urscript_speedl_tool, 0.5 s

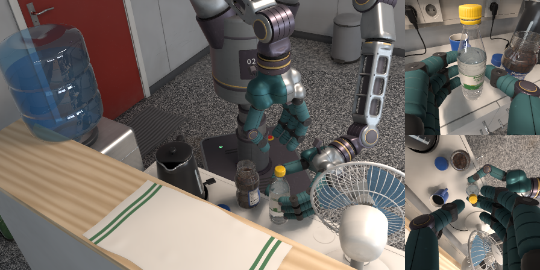R 122 761 964, 0 100 1, 90 -1 43, 36, tips 0 -34 232, 37 31 234, 0 31 235, -37 31 235. L 135 978 947, -84 25 -48, -50 0 87, 52, tips 0 41 230, 37 -38 234, 0 -40 234, -37 -41 234. Camera 1870, -7 60 80, 99 11 0

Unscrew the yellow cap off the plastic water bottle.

speedl(in_tool([-0.014, 0.024, 0.062, 0.00, 0.02, 1.47]), a=5) # right
rq_move(210) # right
set_thumb([0.000, 0.000, 0.000]) # right
set_index([0.000, 0.000, 0.000]) # right
set_middle([0.000, 0.000, 0.000]) # right
set_ring([0.000, 0.000, 0.000]) # right
speedl(in_tool([0.000, -0.001, -0.001, 0.00, 0.00, 0.00]), a=5) # left
rq_move(208) # left
set_thumb([0.000, 0.000, 0.000]) # left
set_index([0.000, 0.000, 0.000]) # left
set_middle([0.000, 0.000, 0.000]) # left
set_ring([0.000, 0.000, 0.000]) # left
